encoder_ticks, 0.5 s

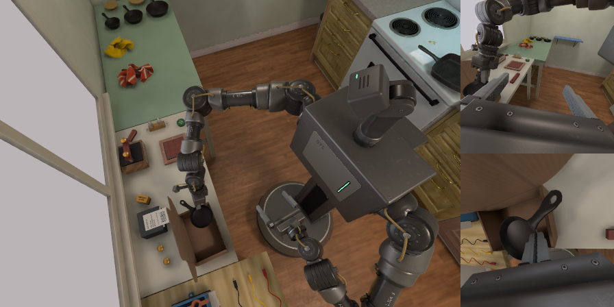R joints 83 37 -102 98 -53 -12 -26, 574 -197 148, 24 27 -93, -10 -95 -30, 3. L joints 37 37 -56 142 -38 -18 -121, 312 -21 318, 5 -97 -23, -99 -2 -13, 110. Torso joints 839. Base. Camera 531 128 1220, -18 -41 -90, -88 48 -4
2994,2472,885,3163,1443,1916,1757,3,2465,2465,1411,3669,1612,1845,668,110,839,0,0,2048

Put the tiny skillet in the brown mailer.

2899,2330,887,3000,1521,1866,1798,0,2466,2464,1411,3671,1611,1843,669,110,839,0,0,2048
